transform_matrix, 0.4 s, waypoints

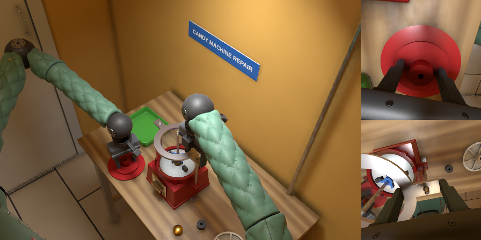R 669 -94 250, 1 0 -100, 0 -100 0, 63. L 559 180 28, 0 0 -100, -99 17 0, 57. Base. Camera 206 -578 1121, 44 53 -73, 77 -63 1
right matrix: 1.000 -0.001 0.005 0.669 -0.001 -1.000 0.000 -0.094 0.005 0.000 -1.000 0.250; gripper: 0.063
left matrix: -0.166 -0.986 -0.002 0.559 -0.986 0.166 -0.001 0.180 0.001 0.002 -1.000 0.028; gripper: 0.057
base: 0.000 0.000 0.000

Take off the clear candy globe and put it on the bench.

right matrix: 1.000 -0.018 0.008 0.684 -0.018 -1.000 0.001 -0.105 0.008 -0.001 -1.000 0.313; gripper: 0.051
left matrix: -0.291 -0.957 -0.002 0.563 -0.957 0.291 -0.003 0.173 0.003 0.001 -1.000 0.128; gripper: 0.029
